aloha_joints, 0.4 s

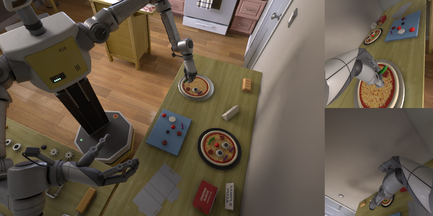R joints 56 40 -21 83 -84 46 -128, 708 -38 1345, -10 98 -17, 99 10 2, 104, tips 9 -10 133, 25 112 135, 7 113 135, -11 113 131. L joints 9 106 -64 103 21 13 62, 438 608 930, 2 -1 -100, -94 34 -2, 0, tips 18 -39 122, 19 -63 124, 7 -47 76, -11 -43 68. Torso joints 801. Camera 917 -65 1831, -40 37 -84, 67 74 0
[0.163, 1.847, -1.124, 1.790, 0.368, 0.230, 1.080, 0.00, 0.018, -0.039, 0.122, 0.019, -0.063, 0.124, 0.007, -0.047, 0.076, -0.011, -0.043, 0.068, 0.981, 0.695, -0.366, 1.449, -1.462, 0.801, -2.241, 1.00, 0.009, -0.010, 0.133, 0.025, 0.112, 0.135, 0.007, 0.113, 0.135, -0.011, 0.113, 0.131, 0.801]

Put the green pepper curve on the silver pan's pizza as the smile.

[-0.230, 1.841, -0.700, 1.859, 0.872, 0.079, 0.689, 0.00, 0.018, -0.041, 0.122, 0.019, -0.060, 0.123, 0.007, -0.047, 0.076, -0.011, -0.043, 0.069, 0.982, 0.695, -0.366, 1.449, -1.463, 0.801, -2.240, 1.00, 0.009, -0.010, 0.133, 0.025, 0.112, 0.135, 0.007, 0.113, 0.135, -0.011, 0.113, 0.131, 0.801]
